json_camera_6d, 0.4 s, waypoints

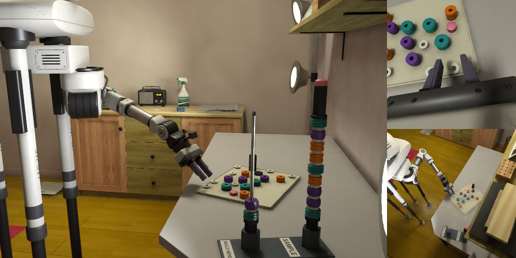R 45 167 1335, 64 73 -23, -51 18 -84, 35. Base. Camera 499, -1 -98 -21
{"arm": {"position": [0.045, 0.167, 1.335], "rotation": [0.574, -0.656, -0.490, -0.511, 0.180, -0.841], "gripper": 0.035}, "base": [0.000, 0.000, 0.000]}

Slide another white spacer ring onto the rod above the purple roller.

{"arm": {"position": [0.046, 0.196, 1.341], "rotation": [0.574, -0.656, -0.489, -0.511, 0.180, -0.841], "gripper": 0.035}, "base": [0.000, 0.000, 0.000]}
